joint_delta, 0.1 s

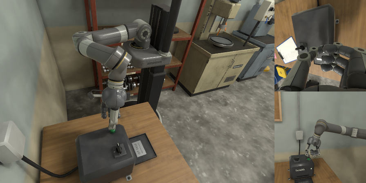R joints -5 94 102 104 -142 107 171, 414 538 185, 20 32 -93, -11 -93 -34, 0, tips 0 0 176, 30 14 132, 0 14 132, -30 14 132. Torso joints 845. Camera 499 904 715, -35 -67 -66, -92 39 9

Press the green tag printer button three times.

R502511490503493489507500t500500500i500500500m500500500r500500500
